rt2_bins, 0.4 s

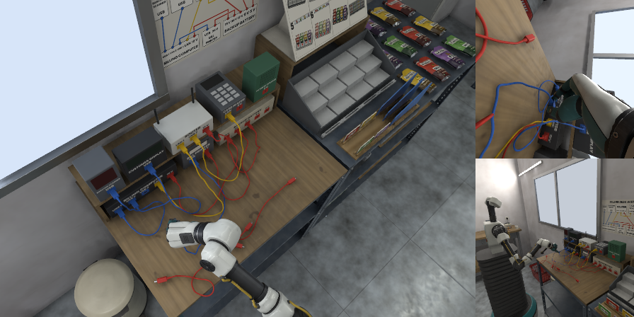R 532 -299 913, 68 -20 -70, 28 96 0, 3, tips 15 34 124, 16 60 126, 7 45 63, -10 42 56, -22 42 51. Base. Camera 164 -166 1967, 36 -36 -86, -66 -75 5

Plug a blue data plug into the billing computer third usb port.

0 163 132 113 128 129 175 255 128 128 128 128 128 128 128 128 128 128 128 128 128 128 128 128 128 128
